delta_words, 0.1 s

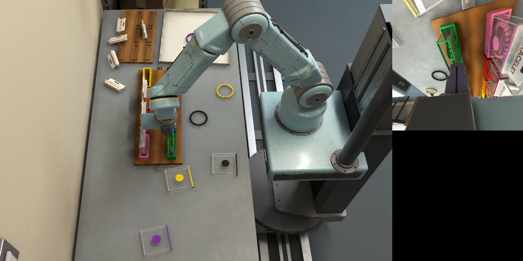R -87 1186 735, 1 100 3, -100 1 -2, 1. Base. Camera 1281, 0 85 53, 100 0 0

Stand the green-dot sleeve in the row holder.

R down 1 open 10 B500500500
